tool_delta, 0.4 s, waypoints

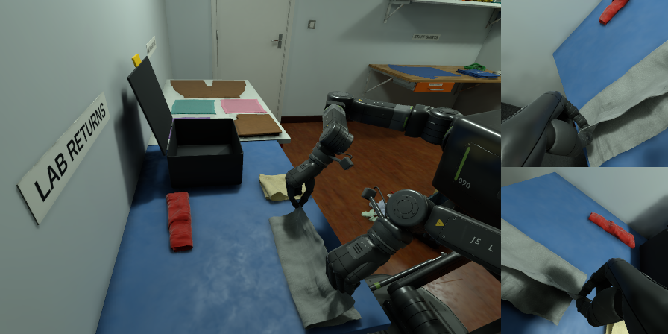R 174 507 604, 9 99 -8, -98 7 -18, 0, tips 16 42 122, 17 54 124, 7 45 63, -10 43 56, -22 42 51. L 223 506 339, 8 99 -6, 98 -7 18, 0, tips 14 -42 124, 17 -54 125, 6 -45 63, -10 -43 56, -22 -41 51. Base. Camera 577, 3 53 84, 100 -5 0

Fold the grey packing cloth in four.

R503496508479500498500t501511496i502488495m500500500r500500500l500500500 L496504509520501499500t503485494i503515494r500500500l500500500 B500500500
